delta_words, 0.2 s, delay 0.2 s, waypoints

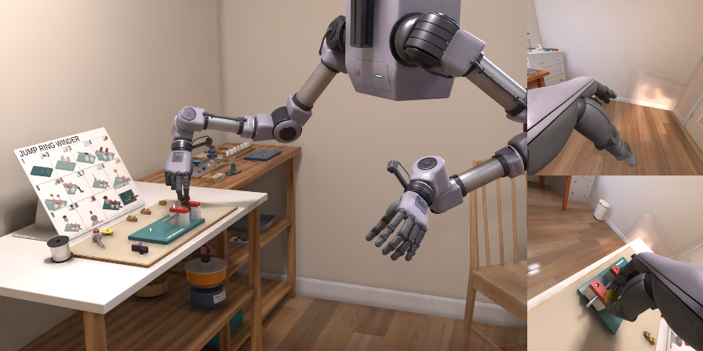R -248 524 1892, 1 100 1, -7 1 -100, 17, tips 14 28 124, 22 61 125, 5 59 125, -11 40 63, -27 38 57. L 229 454 1265, -71 69 -17, -7 17 98, 96, tips 15 12 123, 26 -105 124, 5 -106 125, -16 -106 122, -40 -102 103. Base. Camera 619, 0 24 97, 100 2 0

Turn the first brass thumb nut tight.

R near 2 cw 52 close 14t504524492i499487496m500488494r500500495l500500498 L right 0 B500500500
